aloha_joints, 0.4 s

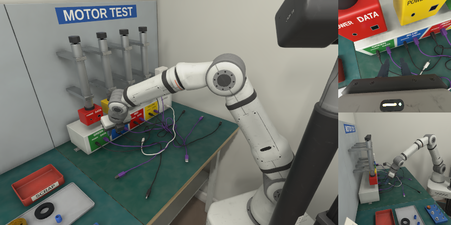R joints -53 28 89 -27 39 52, 508 494 107, 49 18 -86, 33 -94 -1, 30. Torso joints 329. Base. Camera -269 484 616, 83 -26 -49, -30 -95 0
[-0.930, 0.490, 1.557, -0.468, 0.682, 0.900, 0.27, 0.329, 0.000, 0.000, 0.000]

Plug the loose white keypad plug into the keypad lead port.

[-0.867, 0.432, 1.671, -0.617, 0.822, 1.359, 0.27, 0.329, 0.000, 0.000, 0.000]
